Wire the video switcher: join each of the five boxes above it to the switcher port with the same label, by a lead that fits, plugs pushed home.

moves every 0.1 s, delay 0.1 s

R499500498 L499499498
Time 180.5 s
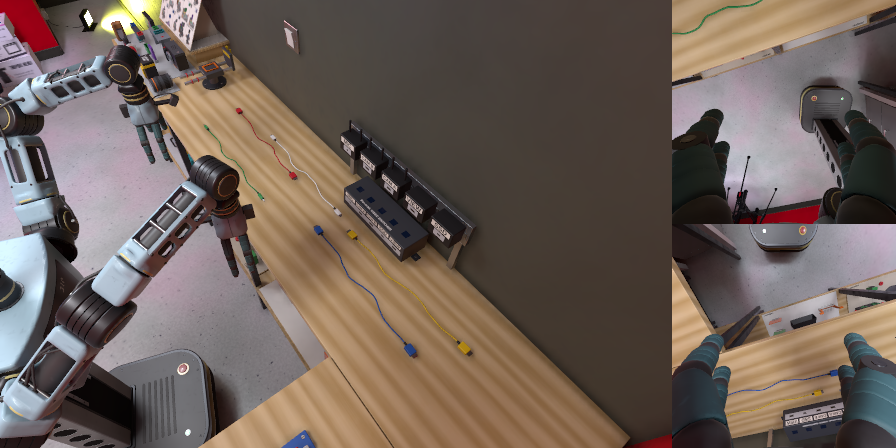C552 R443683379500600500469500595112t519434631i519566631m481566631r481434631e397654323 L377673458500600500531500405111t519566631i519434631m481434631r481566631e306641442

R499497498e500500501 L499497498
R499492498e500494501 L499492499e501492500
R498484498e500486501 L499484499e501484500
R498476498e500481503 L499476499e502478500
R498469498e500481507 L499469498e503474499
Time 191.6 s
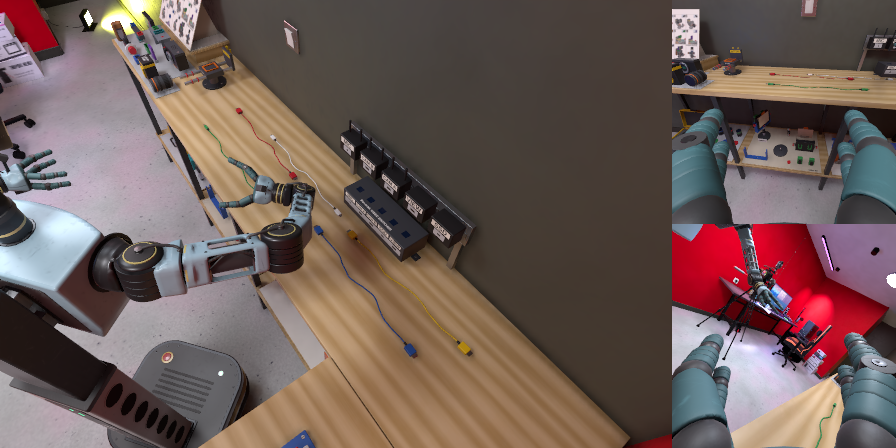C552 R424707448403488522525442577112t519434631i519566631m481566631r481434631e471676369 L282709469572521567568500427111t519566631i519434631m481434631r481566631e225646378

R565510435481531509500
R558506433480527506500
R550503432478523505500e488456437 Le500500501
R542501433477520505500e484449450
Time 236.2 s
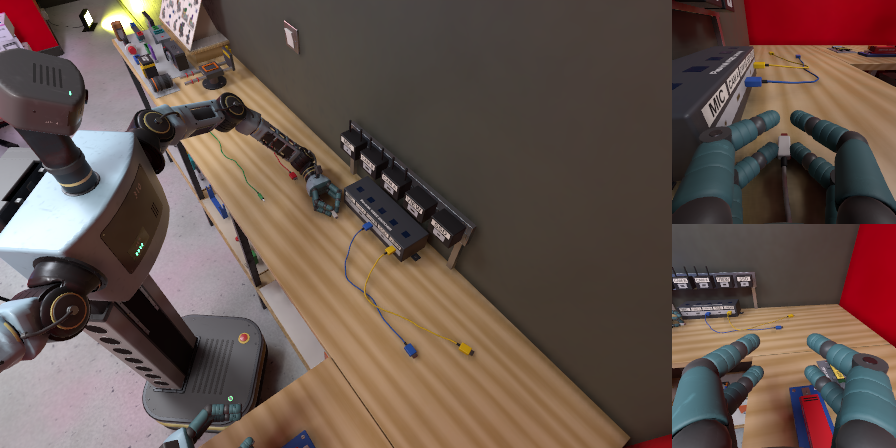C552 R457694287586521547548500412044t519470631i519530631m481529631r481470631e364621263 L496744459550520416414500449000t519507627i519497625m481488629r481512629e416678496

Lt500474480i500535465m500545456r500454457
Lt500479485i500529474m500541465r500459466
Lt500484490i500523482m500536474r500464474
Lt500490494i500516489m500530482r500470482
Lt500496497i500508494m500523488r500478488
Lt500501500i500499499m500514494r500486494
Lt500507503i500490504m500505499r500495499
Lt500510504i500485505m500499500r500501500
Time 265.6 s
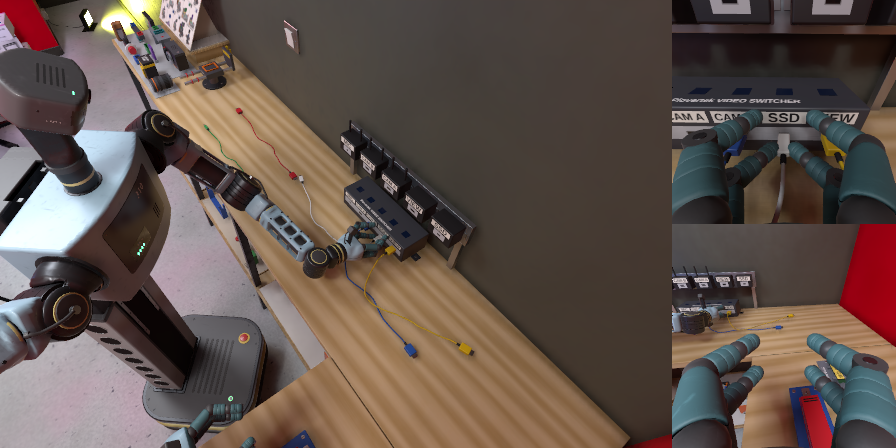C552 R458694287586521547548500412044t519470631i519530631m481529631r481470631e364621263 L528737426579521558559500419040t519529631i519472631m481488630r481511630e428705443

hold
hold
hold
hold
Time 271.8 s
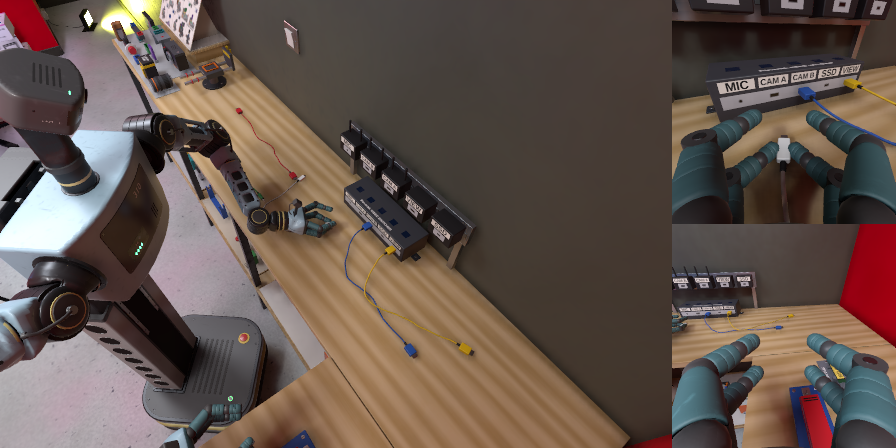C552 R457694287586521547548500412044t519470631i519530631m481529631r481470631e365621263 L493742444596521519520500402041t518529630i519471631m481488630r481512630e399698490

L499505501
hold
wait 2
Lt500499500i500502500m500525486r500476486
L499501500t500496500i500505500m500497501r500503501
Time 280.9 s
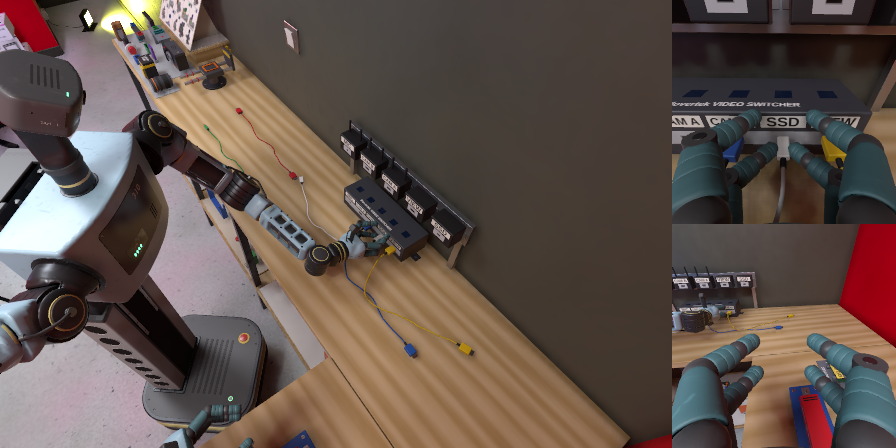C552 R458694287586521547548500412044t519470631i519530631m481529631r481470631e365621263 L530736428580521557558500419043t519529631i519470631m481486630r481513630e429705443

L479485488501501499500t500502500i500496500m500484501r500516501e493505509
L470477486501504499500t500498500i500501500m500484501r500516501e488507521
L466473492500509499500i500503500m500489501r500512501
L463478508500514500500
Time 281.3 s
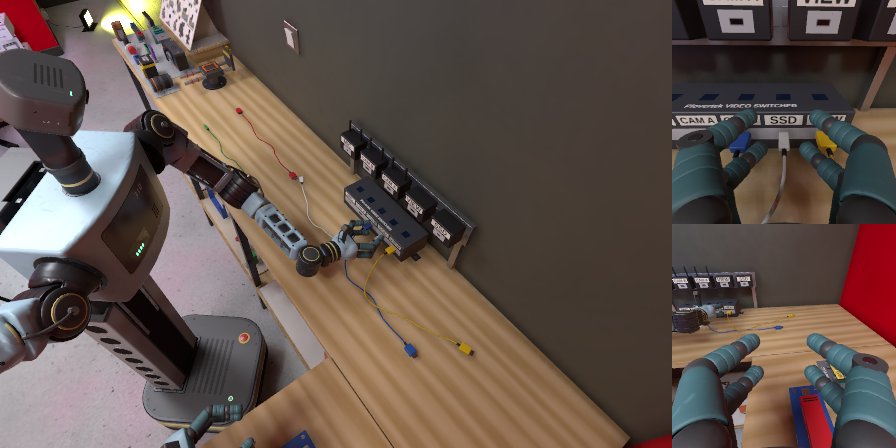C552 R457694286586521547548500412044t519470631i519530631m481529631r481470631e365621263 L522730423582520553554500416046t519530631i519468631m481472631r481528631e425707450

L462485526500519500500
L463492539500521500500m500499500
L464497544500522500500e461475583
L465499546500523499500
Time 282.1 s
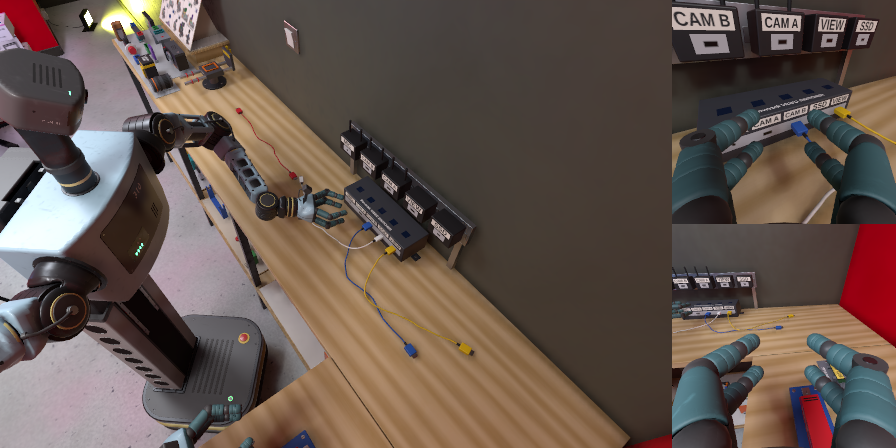C552 R457694287586521547548500413044t519470631i519530631m481529631r481470631e365621263 L500726446598520509510499400044t519530631i519469631m481470631r481530631e402692494

L468501547501523500500
L468501546500523501500
L468501546500523501500
L468502547500523501500
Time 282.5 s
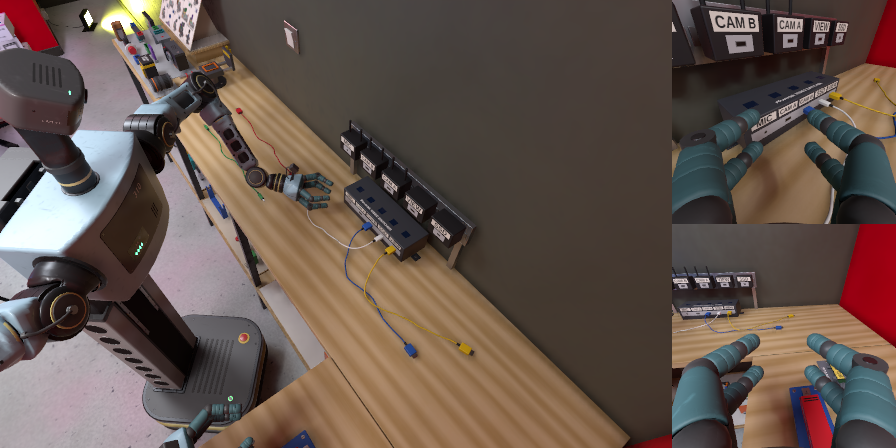C552 R457694287586521547548500413044t519470631i519530631m481529631r481470631e365621263 L488726463596519480479500402044t519530631i519469631m481470631r481530631e393662508

L468502547501523501500
L468502547501523501500
L468501547501523501500
L468501546500523501500
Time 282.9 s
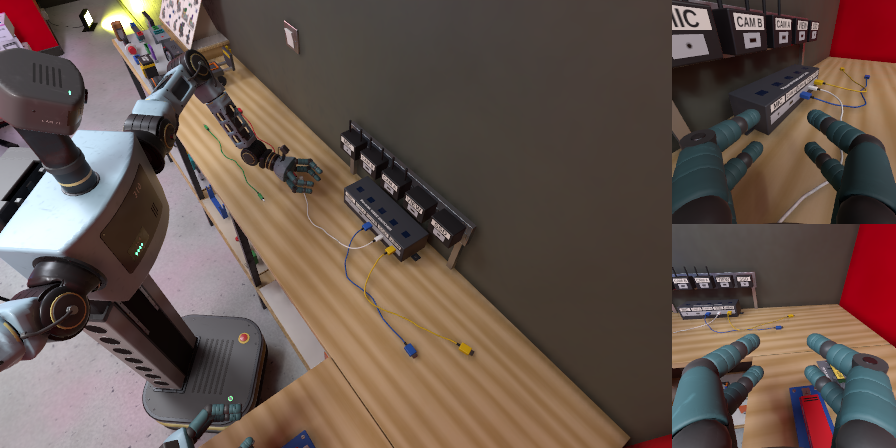C552 R457694287586521547548500412044t519470631i519530631m481529631r481470631e365621263 L477727478587520455454501411044t519530631i519469631m481470631r481530631e393649509

L468502546500523501500
L468504546500523501500
L469507545500523501500
L472511542500522501500
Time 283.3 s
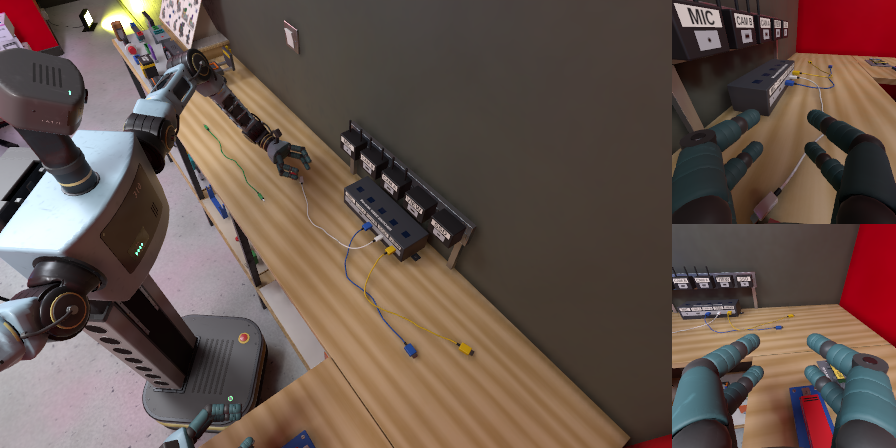C552 R457694287586521547548500412044t519470631i519530631m481529631r481470631e365621263 L466728493572520433432500427044t519530631i519469631m481470631r481530631e393652509

L474516538500520501500
L479520530501515501500
L484521521501509501500
L490515511
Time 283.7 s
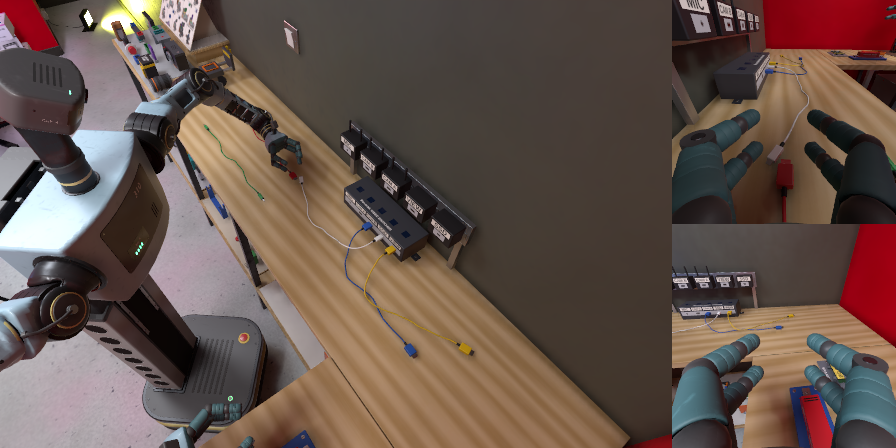C552 R457694287586521547548499412044t519470631i519530631m481529631r481470631e365621263 L458734504557521420419500442044t519530631i519469631m481470631r481530631e392668507

hold
L498502501500501500500
hold
hold
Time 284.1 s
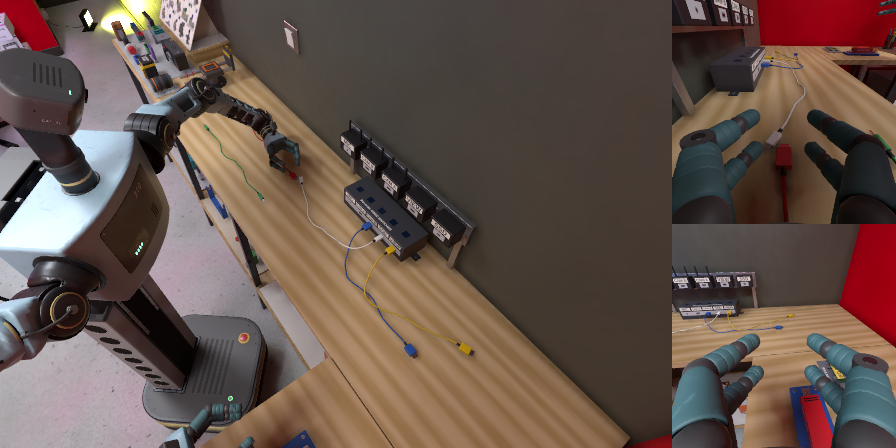C552 R457694287586521547548500412044t519470631i519530631m481529631r481470631e365621263 L457736505556521419418500443044t519530631i519469631m481470631r481530631e392672506

hold
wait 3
L500499499
L500499498
hold
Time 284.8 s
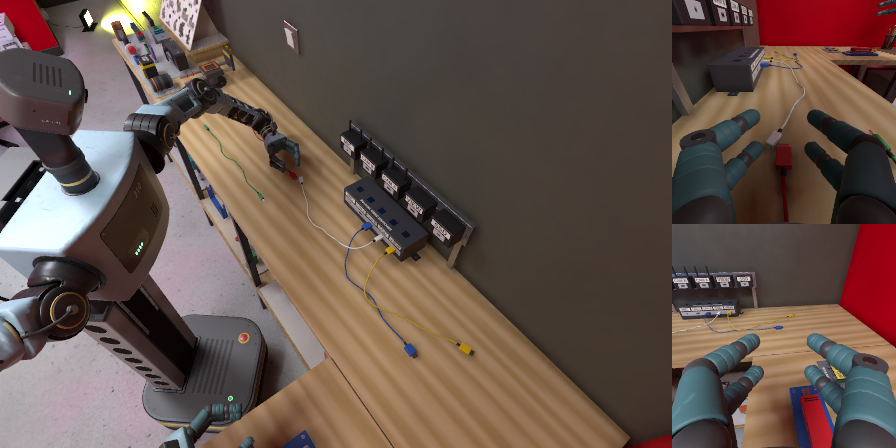C552 R457694287586521547548500412044t519470631i519530631m481529631r481470631e365621263 L457736505556521419418500443044t519530631i519469631m481470631r481530631e392672506

hold
hold
L500510499t500495500i500505500m500505500r500495500
L500519498500501500500
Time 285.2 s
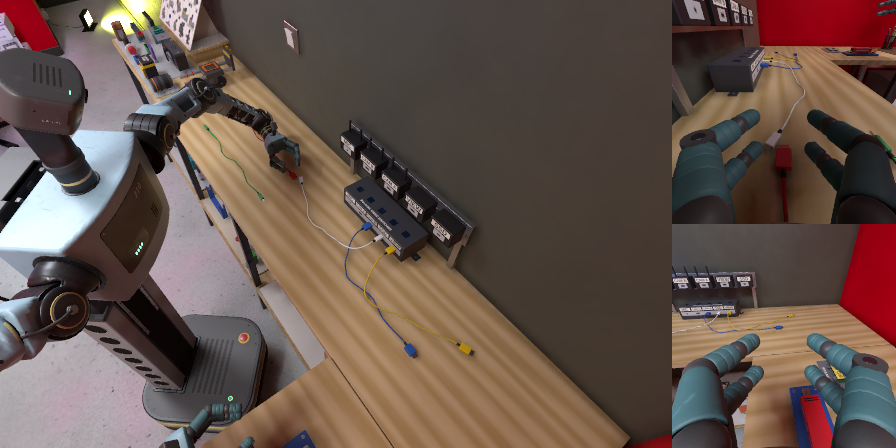C552 R457694287586521547548500412044t519470631i519530631m481529631r481470631e365621263 L457737505555521419418500443042t519529631i519470631m481471631r481529631e392672506

L501523497t500496499i500507499m500506499r500494499
L501519498t500482494i500527490m500526491r500474491
L500512498t500499500i500501500m500501500r500500501
Lt500504502m500495502r500505502
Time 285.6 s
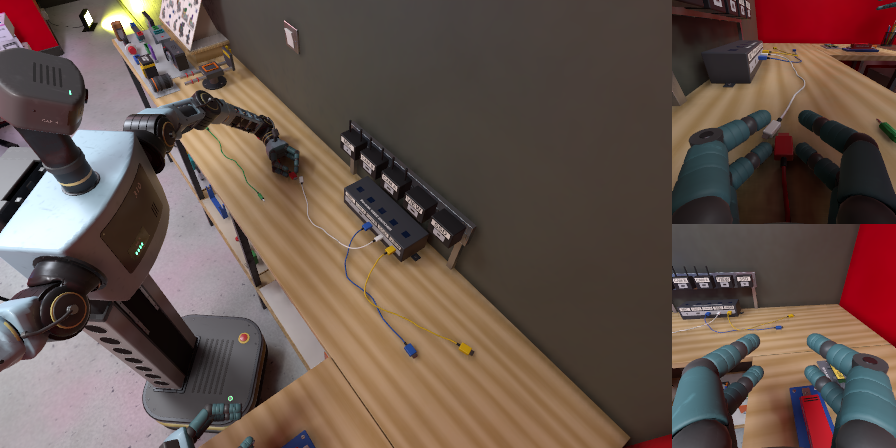C552 R457694287586521547548500412044t519470631i519530631m481529631r481470631e365621263 L458743504555521419417500444013t519516628i519487627m481483629r481517629e394681502

Lt500509503m500490503r500510503
hold
Lm500495501
hold
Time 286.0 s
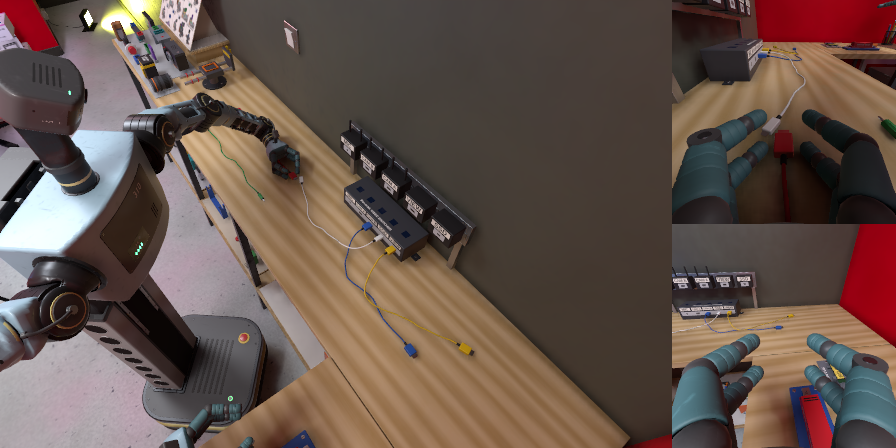C552 R457694287586521547548500412044t519470631i519530631m481529631r481470631e365621263 L457744504555521419417500444033t519525631i519476631m481475631r481526631e395681502

Lt500489500i500510500m500510500r500489500
L500500500t500488497i500517495m500518495r500482495
Lt500473488i500538480m500540479r500460479
L500500499t500464475i500549457m500551456r500450456
Lt500469476i500541459m500550451r500450451
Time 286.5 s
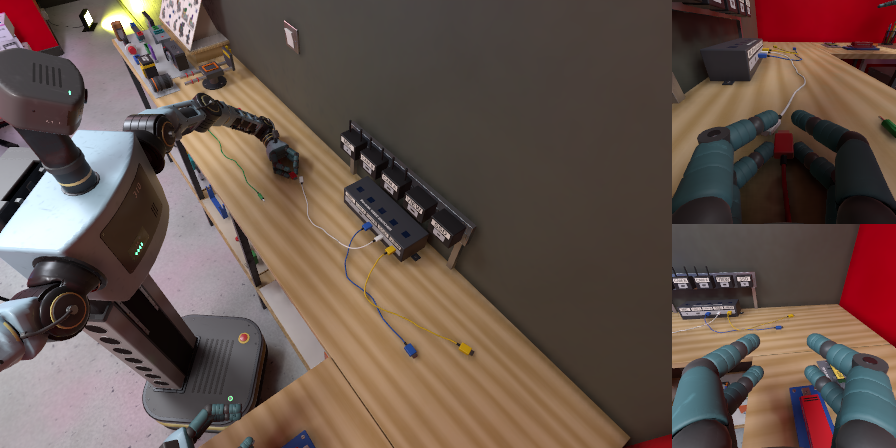C552 R457694287586521547548500412044t519470631i519530631m481529631r481470631e365621263 L458744504555521419417500444000t519510628i519493626m481484630r481516630e395682502

L499500500501499499500t500476484i500531472m500547460r500453460
Lt500481488i500525480m500542468r500458468
Lt500487492i500518486m500537476r500464476
L500500500500500500500t500492496i500511493m500530484r500470484
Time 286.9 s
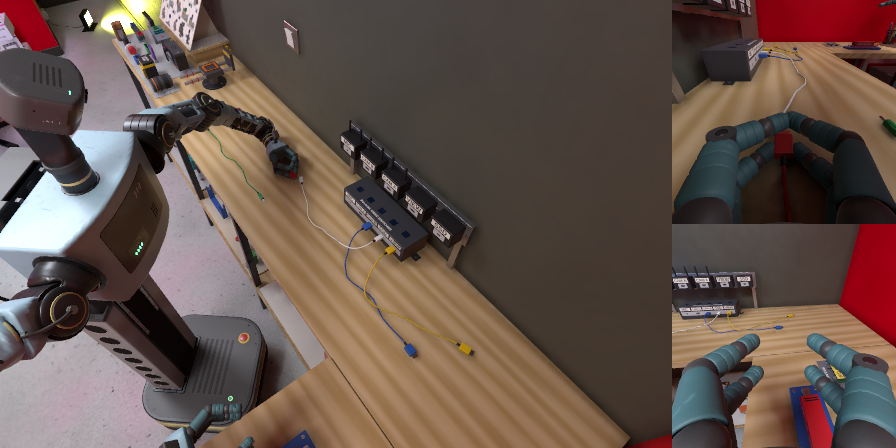C552 R457694287586521547548500412044t519470631i519530631m481529631r481470631e365621263 L458744504556521420418501443000t519507626i519498623m481485629r481515629e394681502

Lt500498499i500503498m500522490r500478490
Lt500504502i500494503m500513496r500487496
Lt500511504i500486506m500503500r500497500
Li500486505r500497499
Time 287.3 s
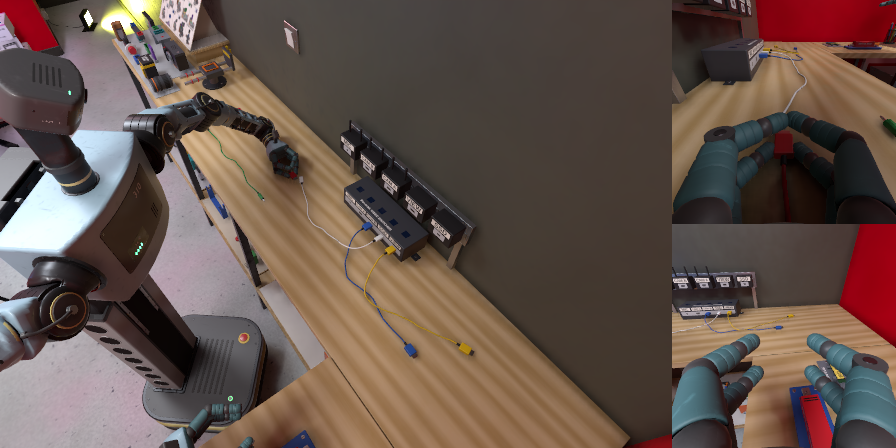C552 R457694287586521547548500412044t519470631i519530631m481529631r481470631e365621263 L458744504555521419418500443000t519509627i519496624m481484630r481516630e394681502

Lt500497499i500503498m500517493r500484493
Lt500476487i500531479m500539475r500462475
Lt500465474i500545456m500550451r500450452
Lt500477484i500533471m500550449r500450450
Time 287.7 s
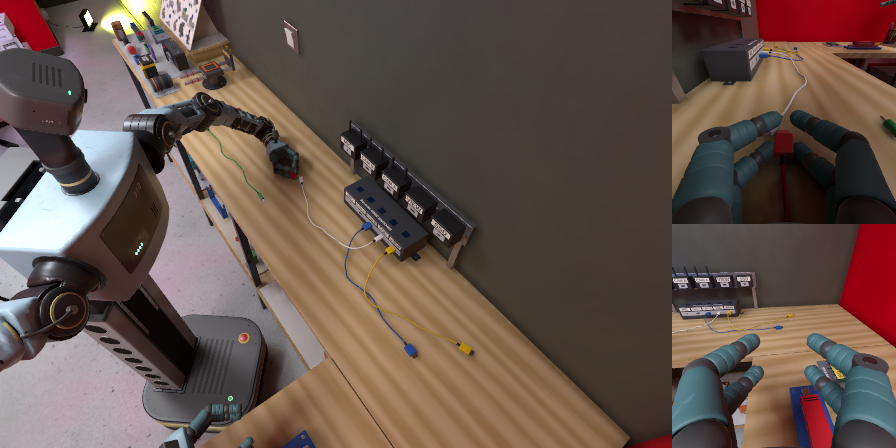C552 R457694287586521547548500412044t519470631i519530631m481529631r481470631e365621263 L458744504555521420418500443000t519507626i519498623m481485630r481515630e394681502

Lt499511503i500498502
Lt499522506i500475509
hold
Li500476506
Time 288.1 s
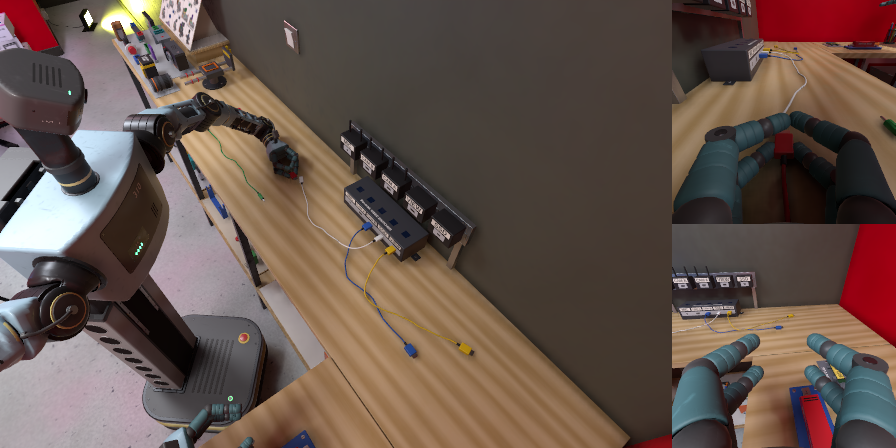C552 R457694287586521547548500412044t519470631i519530631m481529631r481470631e365621263 L458744504555521419418500443016t518521630i519489627m481485630r481515630e394681502

hold
Lt500501500i500495501
hold
hold
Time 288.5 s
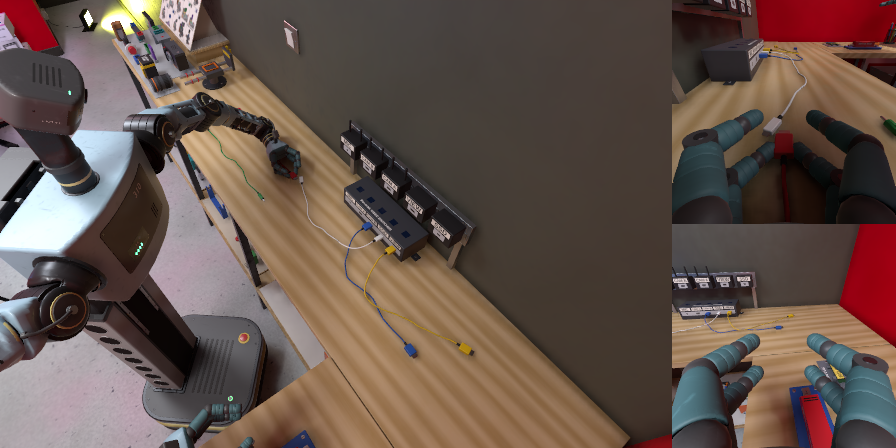C552 R457694287586521547548500412044t519470631i519530631m481529631r481470631e365621263 L458744504555521420418500443040t518529631i519472631m481485630r481515630e394681502

hold
L500490498500499500500
L502481495500496500500
L507476486499490500500
L511477476499483500500
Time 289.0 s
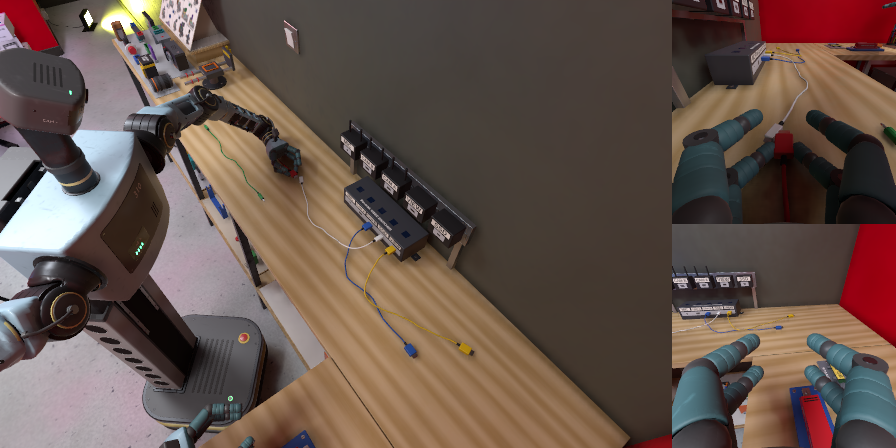C552 R457694287586521547548499412044t519470631i519530631m481529631r481470631e365621263 L459739503559521422420501439040t518529631i519472631m481485630r481515630e391672506

L515482468499479500500
L516487464500476501500
L517491464500476501500
L518492464500476501500
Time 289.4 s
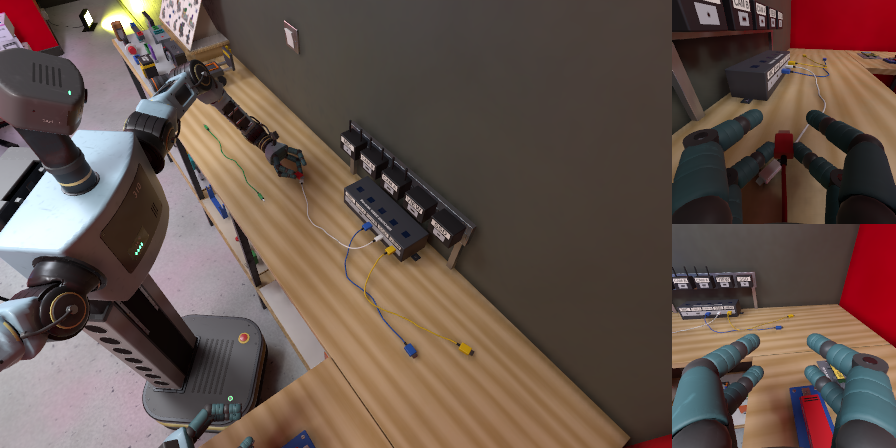C552 R457694287586521547548500412044t519470631i519530631m481529631r481470631e365621263 L466734492578520440439500421040t518529631i519472631m481485630r481515630e393654509

L518493464500476500500
L518494464500476500500
L519495464500476500500
L520496463500476500500
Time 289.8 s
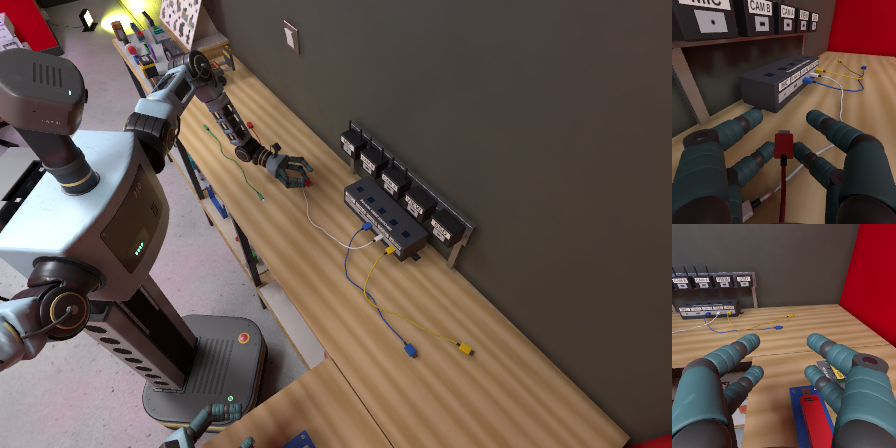C552 R457694287586521547548500412044t519470631i519530631m481529631r481470631e365621263 L473732480592520465465500406040t518529631i519472631m481485630r481515630e393651509

L521497464500477500500
L522498464500477501500
L523500465500477501500
L523501465500476500500
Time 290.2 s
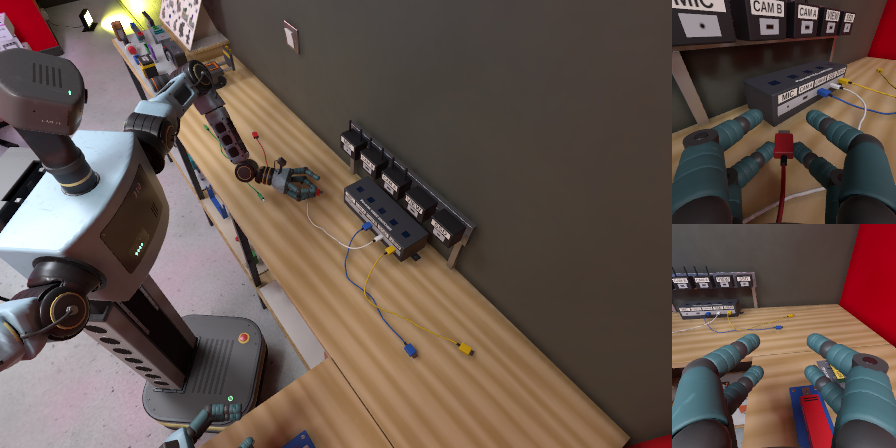C552 R457694287586521547548500412044t519470631i519530631m481529631r481470631e365621263 L482731468598520492492500400040t518529631i519472631m481485630r481515630e392663508

L524502467500476500500e503569479
L525504467500476501500
L526505467500476501500
L526505467500476501500
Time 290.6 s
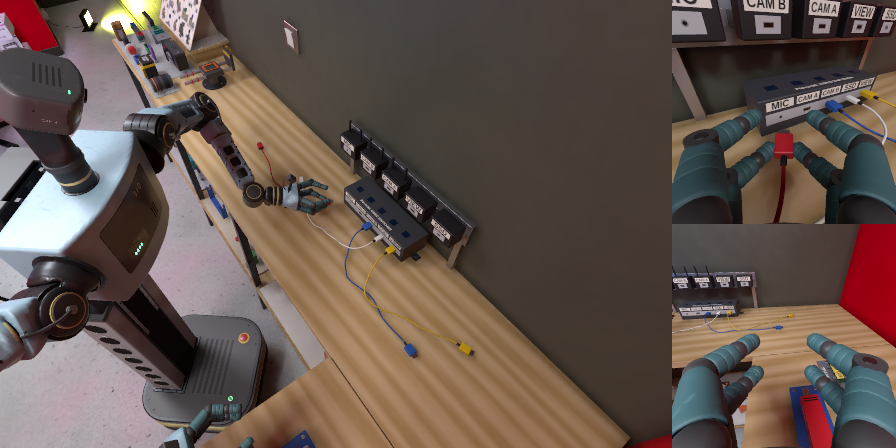C552 R457694287586521547548500412044t519470631i519530631m481529631r481470631e365621263 L491732458596520520521500402040t518529631i519472631m481485630r481515630e394687499

L527505469500476500500
L529506471500476500500
L531507475500477500500
L532507481500478500500
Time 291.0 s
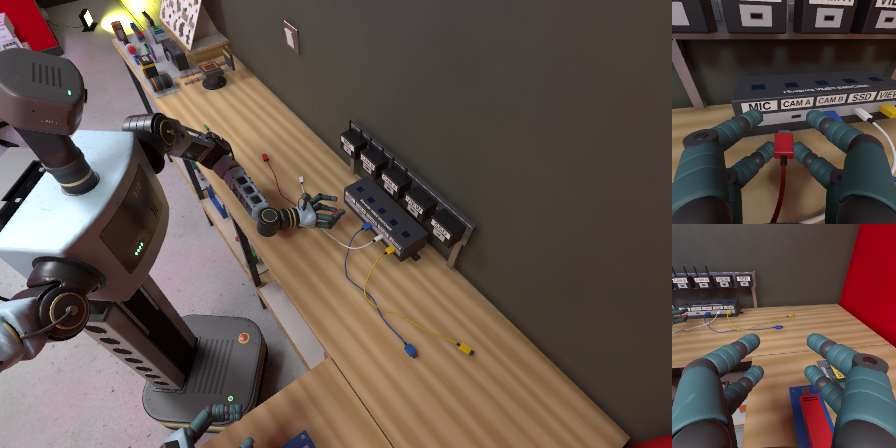C552 R457694287586521547548500412044t519470631i519530631m481529631r481470631e365621263 L501735448586521546547500412040t518529631i519472631m481485630r481515630e403707478

L528507492500485500500
L522505502e520503478
L513504507
hold
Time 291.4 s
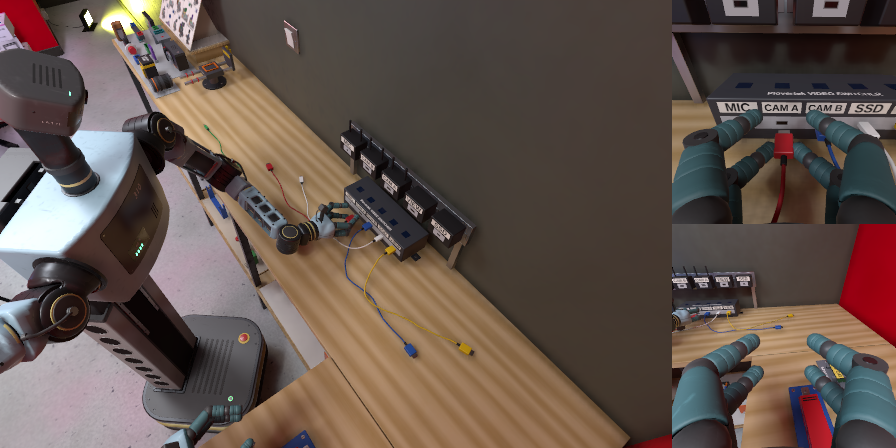C552 R457694286586521547548500412044t519470631i519530631m481529631r481470631e364621263 L510737446579521557559500419040t518529631i519472631m481485630r481515630e411710467

hold
hold
hold
hold
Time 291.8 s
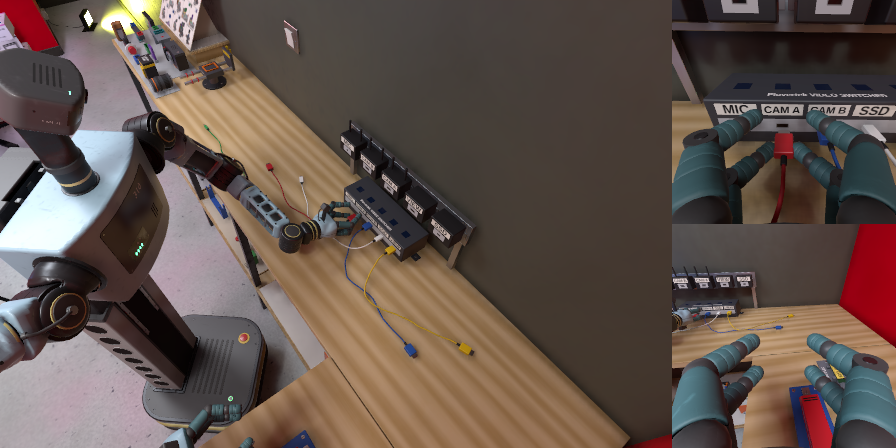C552 R457694286586521547548500412044t519470631i519530631m481529631r481470631e365621263 L510737447579521557559500419040t518529631i519472631m481485630r481515630e411710467

hold
L499500502
L499500503
hold
hold
